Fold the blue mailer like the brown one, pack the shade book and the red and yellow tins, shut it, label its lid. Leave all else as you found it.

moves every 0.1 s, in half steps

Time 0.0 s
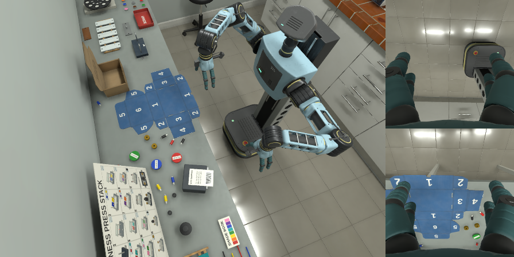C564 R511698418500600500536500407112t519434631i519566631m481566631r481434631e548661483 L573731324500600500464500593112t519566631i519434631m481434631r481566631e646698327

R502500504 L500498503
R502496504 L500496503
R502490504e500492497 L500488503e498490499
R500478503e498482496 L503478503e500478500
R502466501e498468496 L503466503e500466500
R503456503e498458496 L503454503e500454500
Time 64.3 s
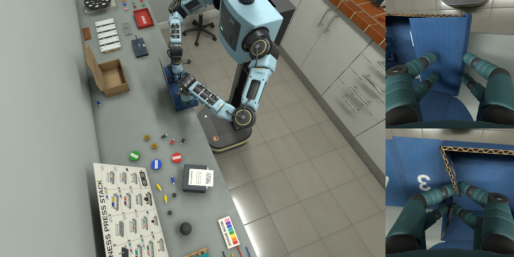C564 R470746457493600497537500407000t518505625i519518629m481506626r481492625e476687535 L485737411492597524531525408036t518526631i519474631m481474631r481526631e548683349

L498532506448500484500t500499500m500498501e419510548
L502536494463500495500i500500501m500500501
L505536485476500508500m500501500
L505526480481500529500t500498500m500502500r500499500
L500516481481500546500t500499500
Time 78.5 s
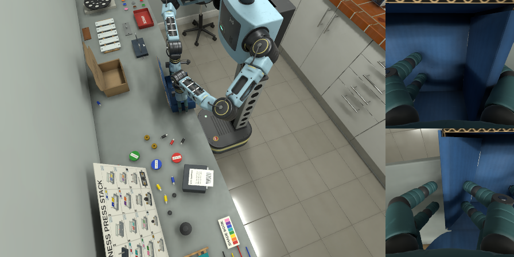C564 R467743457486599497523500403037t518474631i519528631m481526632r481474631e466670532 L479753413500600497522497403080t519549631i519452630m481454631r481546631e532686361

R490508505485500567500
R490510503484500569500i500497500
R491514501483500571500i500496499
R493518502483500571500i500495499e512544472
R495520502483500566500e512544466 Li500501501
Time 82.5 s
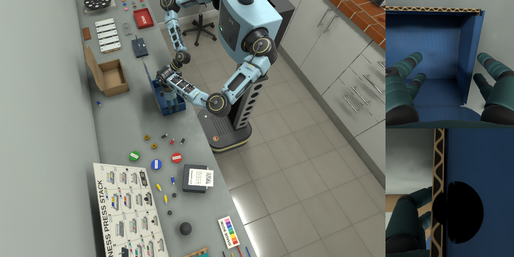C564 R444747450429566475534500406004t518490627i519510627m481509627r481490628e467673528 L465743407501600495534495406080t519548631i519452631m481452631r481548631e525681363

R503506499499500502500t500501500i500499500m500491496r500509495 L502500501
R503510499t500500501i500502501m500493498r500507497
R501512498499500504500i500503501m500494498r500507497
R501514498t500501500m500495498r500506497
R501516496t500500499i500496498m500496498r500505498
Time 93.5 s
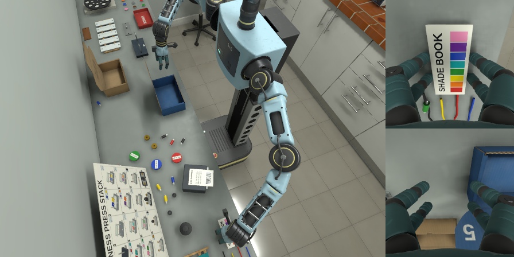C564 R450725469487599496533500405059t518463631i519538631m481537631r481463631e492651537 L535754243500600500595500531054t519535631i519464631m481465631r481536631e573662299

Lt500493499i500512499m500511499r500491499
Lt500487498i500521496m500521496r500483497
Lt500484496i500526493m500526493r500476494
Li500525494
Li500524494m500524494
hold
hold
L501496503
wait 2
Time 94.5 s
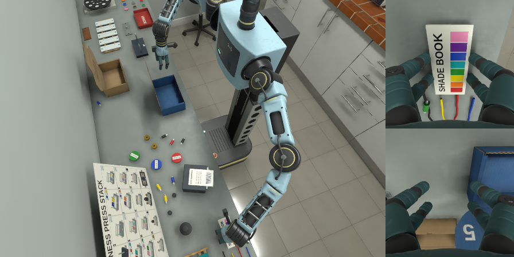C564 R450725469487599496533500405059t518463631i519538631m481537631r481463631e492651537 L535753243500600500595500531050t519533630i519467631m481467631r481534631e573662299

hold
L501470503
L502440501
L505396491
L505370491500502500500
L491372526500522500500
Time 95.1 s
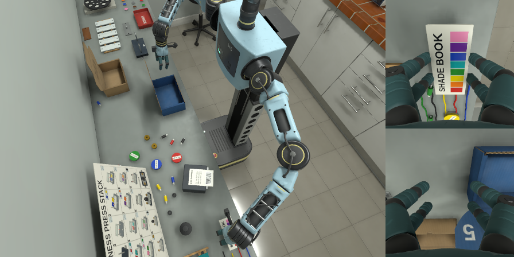C564 R450725469487599496533500405059t518463631i519538631m481537631r481463631e492651537 L535740242500600499595501531050t519533630i519467631m481467631r481534631e578655298

L472396577500544500500
L454434622497566501500e560444517
L443464647497580501500e551458518
L439482659497584503500
L437490660497584501500
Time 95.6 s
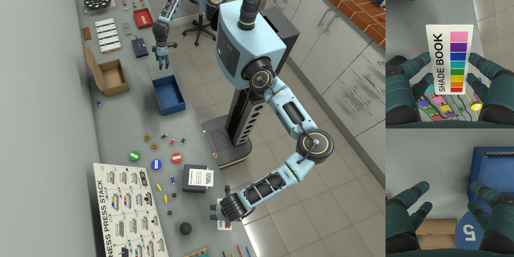C564 R450725469487599496533500405059t518463631i519538631m481537631r481463631e492651537 L528726260499600497600501495050t519533630i519467631m481467631r481534631e589644301

L437494658499576502500
L438498656499568504500
L438500656499560504500
L435502657498556506500
L434504657498552506500
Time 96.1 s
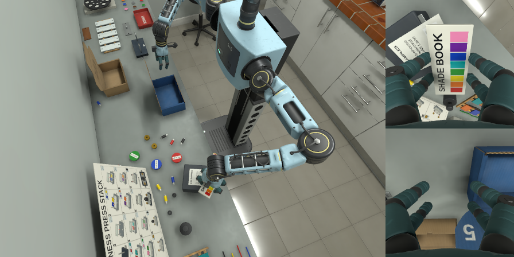C564 R450725469487599496533500405059t518463631i519538631m481537631r481463631e491651537 L513726294495600495583501444050t519533630i519467631m481467631r481534631e588644301

L432504654498550506500
L433506652498548506500
L433506652496546505500
L433506652495542507500e401574492
L433504652495540507500
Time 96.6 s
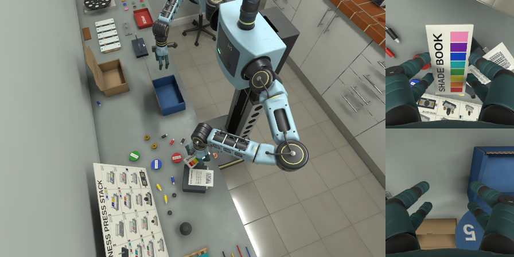C564 R450725469487599496533500405059t518463631i519538631m481537631r481463631e491651537 L500727322491599495562501421050t519533630i519467631m481467631r481534631e573658298

L434504650495536507500
L436504651495534507500
L437506652496530505500
L439504652498526506500
L441504655499520504500
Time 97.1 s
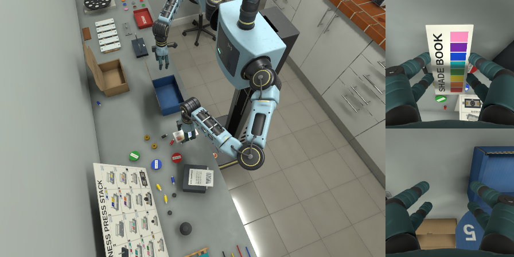C564 R450725469487599496533500405059t518463631i519538631m481537631r481463631e491651537 L486728353486599494541500409050t519533630i519467631m481467631r481534631e546674304

L442502656499516504500
L444500656
L449498656
L449498656503502499500e391518622
L451498657505502493500
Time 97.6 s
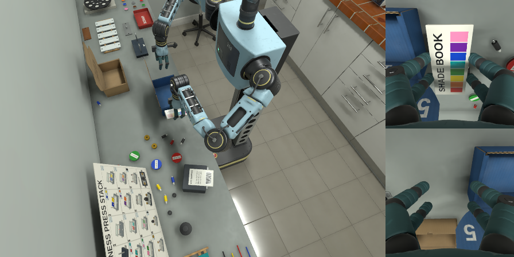C564 R450725469487599496533500405059t518463631i519538631m481537631r481463631e492651537 L473729388485599494533499405050t519533630i519467631m481467631r481534631e520683326

L451498657507500487500
L451498657508500484500
L452498657509500482500
L456498648509500482500
L471498606507500486500
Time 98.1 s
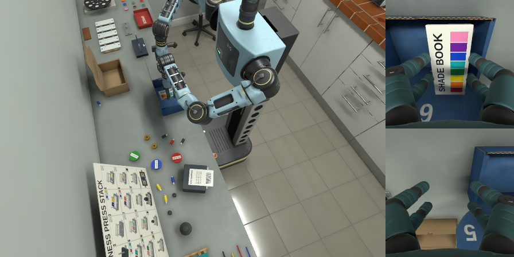C564 R450725469487599496533500405059t518463631i519538631m481537631r481463631e492651537 L463729417495600497532499405050t519533630i519467631m481467631r481534631e504681357

hold
L498498518
L502498501504500501500
hold
hold
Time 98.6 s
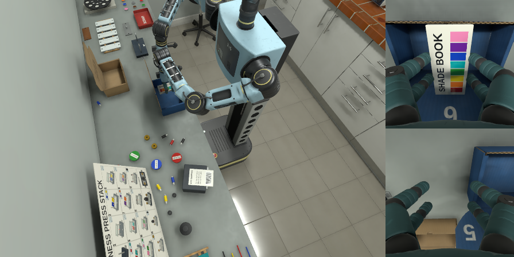C564 R450725469487599496533500405059t518463631i519538631m481537631r481463631e491651537 L461729428500600500532499405050t519533630i519467631m481467631r481534631e503680364

L487526493
L476554489
L478580490
L492590493
L503588497
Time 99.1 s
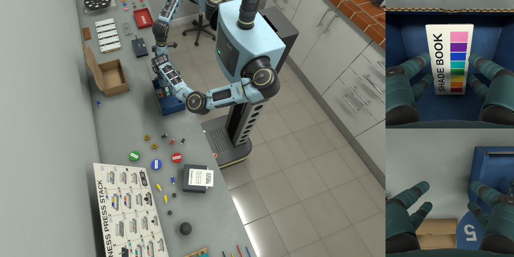C564 R450725469487599496533500405059t518463631i519538631m481537631r481463631e492651537 L457740427501600500532500405050t519533630i519467631m481467631r481534631e504683366

L505578498
L504558499
L503540499
L503522499
hold
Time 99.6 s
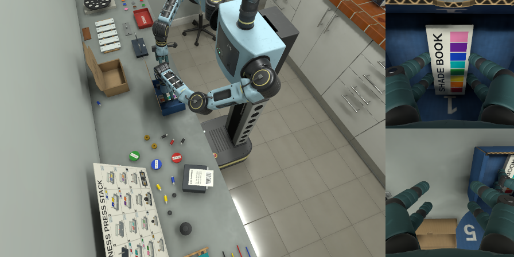C564 R450725469487599496533500405059t518463631i519538631m481537631r481463631e492651537 L458752427500600500532500405050t519533630i519467631m481467631r481534631e507686369

hold
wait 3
L503498497
L504498495
hold
hold
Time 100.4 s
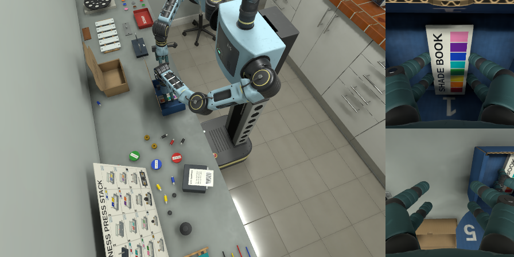C564 R450725469487599496533500405059t518463631i519538631m481537631r481463631e492651537 L458752426500600500532500405050t519533630i519467631m481467631r481534631e507687368

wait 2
Lt500492499i500512498m500512498r500488498
Lt500499500i500499500m500499500r500499500
Lt500502500i500498500m500498500r500502500
Lt500504500i500496500m500496500r500504500
Lt500511500i500491500m500490500r500511500
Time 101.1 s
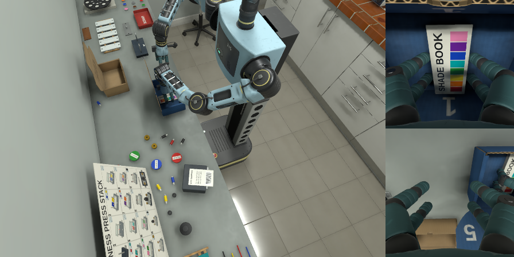C564 R450725469487599496533500405059t518463631i519538631m481537631r481463631e492651537 L458752426500600500532500405057t519536631i519463631m481464631r481537631e507687368

Lt500514500i500487500m500486500r500514500
Lt500510500i500490500m500489500r500510500
Lm500494500
hold
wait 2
L503496499
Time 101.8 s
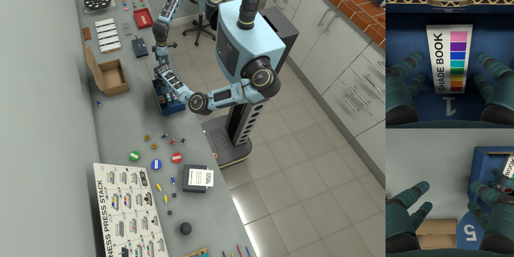C564 R450725469487599496533500405059t518463631i519538631m481537631r481463631e492651537 L458752426500600500532500405079t519548631i519452631m481452631r481548631e507687368

L503492499
L503484499
L501456503
L499414510
L514382503e478462477
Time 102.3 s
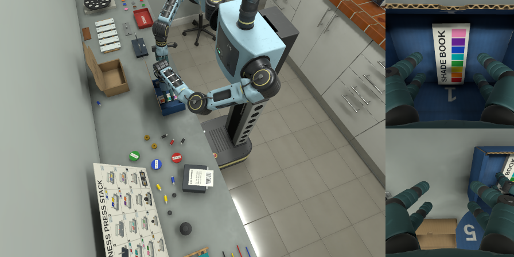C564 R450725469487599496533500405059t518463631i519538631m481537631r481463631e492651537 L457744427500600500532500405079t519548631i519452631m481452631r481548631e506685367

L542374477
L568396435
L575434391499500502500
L573466360
L568482350497500501500
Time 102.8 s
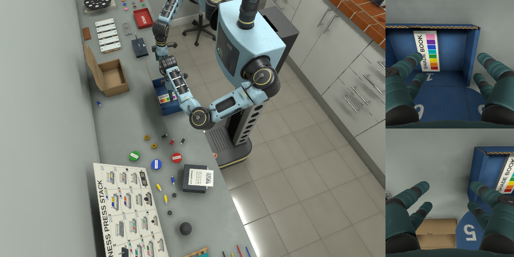C564 R450725469487599495533500405059t518463631i519538631m481537631r481463631e491651537 L468727414498600501532501405079t519548631i519452631m481452631r481548631e508683348

L564488349497500501500
L564490351497500503500
L562492350495500502500
L562494350495500502500
L560496349495500502500
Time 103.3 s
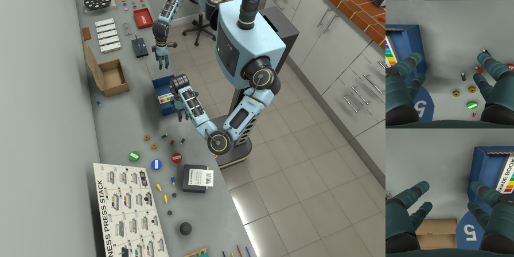C564 R450725469487599495533500405059t518463631i519538631m481537631r481463631e492651537 L481725381495600499532501405079t519548631i519452631m481452631r481548631e525683321

L558496349496500505500
L559498347496498505500
L559498347496500505500
L558498349496500505500
L557498351496500505500
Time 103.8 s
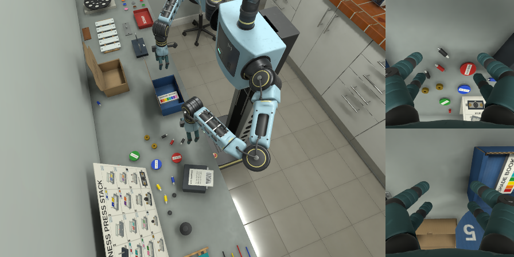C564 R450725469487599495533500405059t518463631i519538631m481537631r481463631e492651537 L492725350490600497532501405079t519548631i519452631m481452631r481548631e552672302

L556498350496500505500
L556498350495500507500
L546498376
L530498422
hold
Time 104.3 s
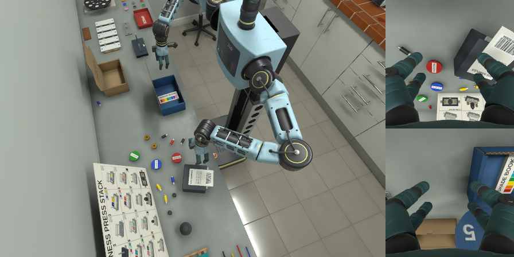C564 R450725469487599496533500405059t518463631i519538631m481537631r481463631e492651537 L501725325487599496532500405079t519548631i519452631m481452631r481548631e577654298

hold
hold
hold
hold
hold
